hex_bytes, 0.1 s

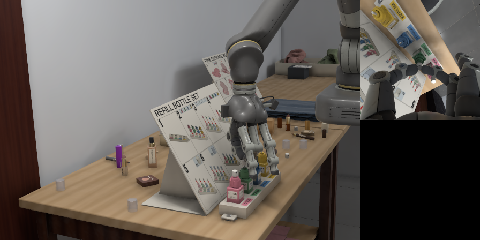R 156 424 1287, 0 100 -1, 38 -1 -93, 7, tips 0 -17 158, 30 95 176, 0 13 160, -30 95 176. Base. Camera 543, -1 24 97, 100 3 0

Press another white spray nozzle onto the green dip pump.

7FC7FF81B800800800FFF800800800800800800800800800800800800800800800
